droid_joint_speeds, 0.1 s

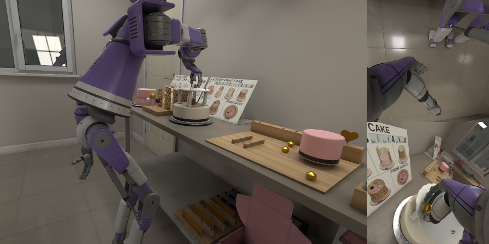R joints 117 -19 -102 56 86 -116 155, 474 99 1013, 0 0 -100, 11 -99 0, 29, tips 11 24 124, 25 68 125, 6 69 125, -10 41 59. L joints -20 18 -3 50 65 -43 -15, -192 225 534, -69 -61 -40, -40 -14 90, 96, tips 15 12 123, 21 -106 124, 4 -106 125, -13 -107 122. Torso joints 462. Base. Camera -303 -889 1079, 56 79 -24, 82 -57 6

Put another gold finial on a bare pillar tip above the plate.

[0.00, 0.00, 0.00, 0.00, 0.00, 0.00, 0.00, 0.68, 0.000, 0.000, 0.000, 0.000, 0.000, 0.000, 0.000, 0.000, 0.000, 0.000, 0.000, 0.000, 0.00, 0.00, 0.00, 0.00, 0.00, 0.00, 0.00, 0.00, 0.000, 0.000, 0.000, 0.000, 0.000, 0.000, 0.000, 0.000, 0.000, 0.000, 0.000, 0.000, 0.000, 0.000, 0.000, 0.00]
